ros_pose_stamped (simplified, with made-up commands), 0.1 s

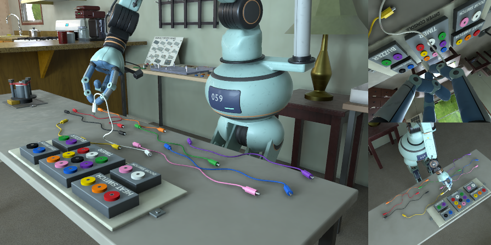R 540 -51 880, 54 18 -82, 63 56 53, 15, tips 0 29 102, 9 3 144, -9 3 144. Base. Camera 977 730 1068, -67 -68 -28, -71 70 -1
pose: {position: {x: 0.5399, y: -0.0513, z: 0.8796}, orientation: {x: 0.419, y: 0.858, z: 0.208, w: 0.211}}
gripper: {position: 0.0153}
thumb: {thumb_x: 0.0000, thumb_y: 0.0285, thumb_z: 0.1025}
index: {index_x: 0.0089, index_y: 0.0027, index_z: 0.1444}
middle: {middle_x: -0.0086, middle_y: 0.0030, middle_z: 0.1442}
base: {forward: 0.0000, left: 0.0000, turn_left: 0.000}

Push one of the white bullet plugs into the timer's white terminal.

pose: {position: {x: 0.5570, y: -0.0261, z: 0.8581}, orientation: {x: 0.455, y: 0.828, z: 0.268, w: 0.190}}
gripper: {position: 0.0002}
thumb: {thumb_x: 0.0000, thumb_y: 0.0285, thumb_z: 0.1018}
index: {index_x: -0.0042, index_y: 0.0018, index_z: 0.1377}
middle: {middle_x: 0.0043, middle_y: 0.0019, middle_z: 0.1374}
base: {forward: -0.0002, left: -0.0001, turn_left: 0.000}
